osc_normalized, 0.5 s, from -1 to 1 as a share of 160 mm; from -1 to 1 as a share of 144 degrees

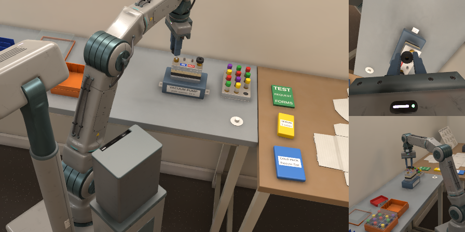R 146 -488 185, -1 0 -100, 90 -44 -1, 26. Base. Camera -530 353 931, 43 -56 -70, -73 -67 9

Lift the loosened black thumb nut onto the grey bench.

[-0.093, 0.417, -0.299, -0.003, 0.004, -0.326, 0.67, 0.000, 0.000, 0.000]
